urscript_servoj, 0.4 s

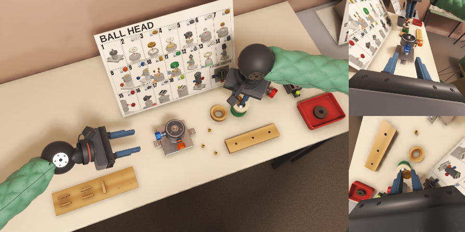R joints 90 52 -77 123 97 -101 -72, 626 -197 114, 0 0 -100, 59 81 0, 22. L joints 92 73 -96 132 142 -30 120, 578 148 107, 9 -93 -35, -100 -9 0, 45. Torso joints 465. Camera 295 99 950, 36 -10 -93, -26 -97 0
servoj([1.5791, 0.9159, -1.3411, 2.1496, 1.7014, -1.7634, -1.2613]) # right
rq_move(205) # right
servoj([1.6051, 1.2750, -1.6792, 2.3022, 2.4760, -0.5243, 2.0930]) # left
rq_move(150) # left
set_torso([0.465])

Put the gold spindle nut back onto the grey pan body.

servoj([1.5923, 0.8550, -1.3377, 2.1496, 1.7177, -1.7632, -1.4872]) # right
rq_move(223) # right
servoj([1.6079, 1.2753, -1.6784, 2.3027, 2.4761, -0.5254, 2.0961]) # left
set_torso([0.463])
